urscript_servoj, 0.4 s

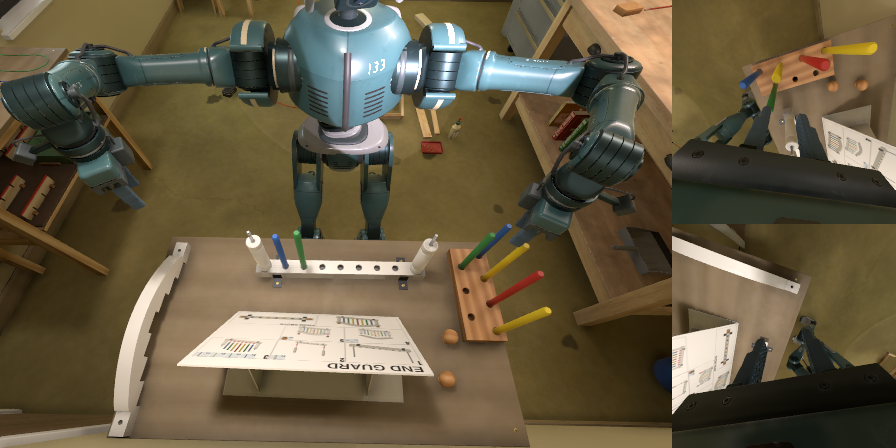R joints 111 76 -85 101 -79 114 -92, 387 -413 330, -1 0 -100, -87 -50 1, 48. L joints 116 64 -101 99 -77 100 -85, 440 344 294, 0 0 -100, 87 -50 0, 35. Torso joints 423. Base. Camera 726 -16 807, -50 0 -87, -2 100 1
servoj([1.9411, 1.3226, -1.4874, 1.7684, -1.3766, 1.9911, -1.6027]) # right
rq_move(144) # right
servoj([2.0324, 1.1195, -1.7705, 1.7359, -1.3358, 1.7477, -1.4773]) # left
rq_move(174) # left
set_torso([0.423])
set_base([0.000, 0.000, 0.0000])

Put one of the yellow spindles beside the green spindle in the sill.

servoj([1.9814, 1.1985, -1.7838, 1.6977, -1.4048, 1.7184, -1.5991]) # left
